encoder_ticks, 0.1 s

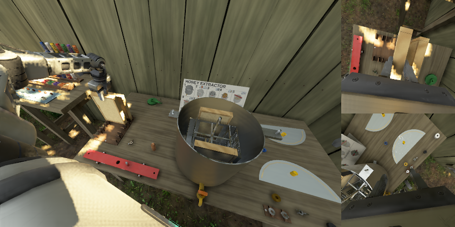R joints 96 71 -86 115 -98 92 -113, 433 -331 399, 23 -10 -97, -41 -91 0, 62. L joints 98 71 -120 65 -94 73 -83, 417 614 262, -6 25 -97, 98 19 -1, 28. Torso joints 475. Base. Head 26 46. Camera 113 37 669, 62 30 -72, 44 -90 0
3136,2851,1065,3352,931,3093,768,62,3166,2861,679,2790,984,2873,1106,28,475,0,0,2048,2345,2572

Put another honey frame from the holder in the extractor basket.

3136,2853,1065,3353,931,3092,767,62,3256,2889,715,2828,948,2985,1091,18,475,0,0,2048,2344,2572
